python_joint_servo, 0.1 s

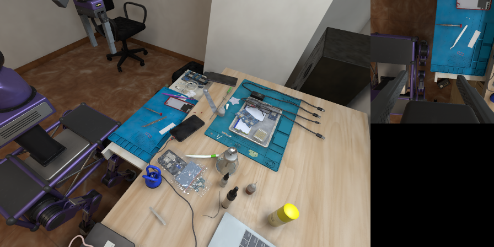R joints 41 1 -5 113 0 67 -46, 283 -271 1046, 0 0 -100, 0 -100 0, 80. Torso joints 56. Camera -81 -803 1343, 56 31 -77, 51 -86 3
arm.servo_j([0.713, 0.017, -0.087, 1.964, 0.001, 1.161, -0.800])
arm.gripper.move(0.080)
torso.move(0.056)

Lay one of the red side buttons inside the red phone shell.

arm.gripper.move(0.076)
